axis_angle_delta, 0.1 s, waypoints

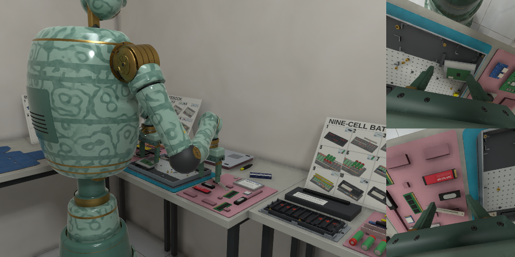R 354 -261 44, 0 -1 -100, -2 100 -1, 72. L 309 52 58, 3 8 -100, -11 99 8, 78. Base. Camera -538 -1045 506, 70 68 -22, 70 -71 1

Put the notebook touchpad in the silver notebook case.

right position: 0.0 0.0 0.0
left position: 0.6 1.0 -0.1; rotation: 0.63 -0.20 0.75 3.2; gripper: 7.8
base: 0.0 0.0 0.0
